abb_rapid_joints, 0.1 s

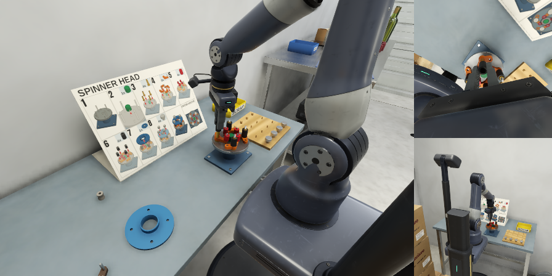R joints 8 15 113 -1 50 -62, 375 -44 950, 3 -1 -100, 82 -57 3, 18. Torso joints 492. Base. Camera 43 424 1314, 51 -62 -60, -76 -65 3
MoveAbsJ [7.7,15.3,113.2,-0.8,49.8,-62.5], vmax, fine, tool0;
g_MoveTo 18.4;
Set_torso [492.1];
Set_base [0.0,0.0,0.0];

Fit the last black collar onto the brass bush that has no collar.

MoveAbsJ [7.7,17.5,113.5,-0.7,48.2,-62.5], vmax, fine, tool0;
g_MoveTo 0.0;
Set_base [-0.1,-0.2,0.0];
